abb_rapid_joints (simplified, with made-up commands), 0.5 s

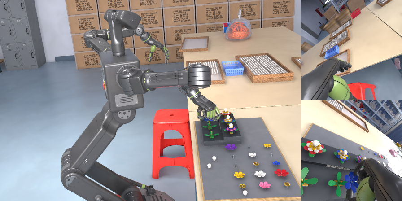R joints 102 42 -118 132 -124 95 -44, 394 -202 80, 0 0 -100, 74 -67 0, 24, tips 16 20 106, 16 73 108, 6 43 69, -10 41 61, -22 40 55. L joints 60 121 -49 124 104 -57 11, 314 457 253, 0 0 -100, -100 0 0, 96, tips 15 12 123, 21 -106 124, 4 -106 125, -13 -107 122, -28 -104 102. Torso joints 346. Base. Camera -153 -1725 815, 17 92 -35, 97 -21 -9
T_ROB_R: MoveAbsJ [101.9,41.7,-118.0,132.2,-123.7,95.4,-44.4], v10, fine, tool0;
T_ROB_R: g_MoveTo 23.8;
T_ROB_R: Set_thumb [16.2,19.6,106.4];
T_ROB_R: Set_index [16.4,73.5,107.5];
T_ROB_R: Set_middle [6.4,43.3,68.7];
T_ROB_R: Set_ring [-10.3,40.8,61.2];
T_ROB_R: Set_little [-21.9,40.3,55.2];
T_ROB_L: MoveAbsJ [59.5,120.7,-48.6,124.0,103.8,-56.8,11.3], v10, fine, tool0;
T_ROB_L: g_MoveTo 96.0;
T_ROB_L: Set_thumb [15.0,12.0,123.1];
T_ROB_L: Set_index [21.1,-105.6,124.2];
T_ROB_L: Set_middle [4.0,-106.2,125.3];
T_ROB_L: Set_ring [-12.6,-106.9,121.5];
T_ROB_L: Set_little [-28.2,-104.4,102.2];
Set_torso [346.2];
Set_base [0.0,0.0,0.0];

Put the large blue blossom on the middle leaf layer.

T_ROB_R: MoveAbsJ [100.9,40.2,-117.7,132.3,-123.6,95.8,-43.1], v20, fine, tool0;
T_ROB_R: g_MoveTo 21.1;
T_ROB_R: Set_thumb [16.1,21.5,105.9];
T_ROB_R: Set_index [16.4,70.6,106.7];
T_ROB_R: Set_middle [6.5,43.3,69.2];
T_ROB_R: Set_ring [-10.5,41.0,61.2];
T_ROB_R: Set_little [-21.5,39.9,55.5];
T_ROB_L: MoveAbsJ [59.5,120.7,-48.7,124.0,103.8,-56.8,11.2], v10, fine, tool0;
Set_base [-0.1,-0.1,0.0];
